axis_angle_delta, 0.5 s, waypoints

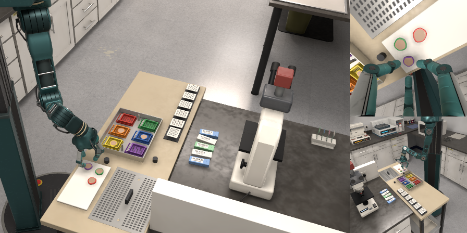R 222 -298 952, 0 1 -100, -100 3 0, 42, tips 0 -29 152, 25 15 152, -25 15 152. Base. Camera 240 -1376 2136, 22 72 -66, 97 -22 8

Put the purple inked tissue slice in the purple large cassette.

position: 0.0 0.0 -3.8; rotation: -0.94 0.34 -0.05 0.7; gripper: 4.2; thumb: 0.0 0.0 0.0; index: 0.0 -0.1 0.0; middle: 0.0 0.0 0.0
base: 0.0 0.0 0.0
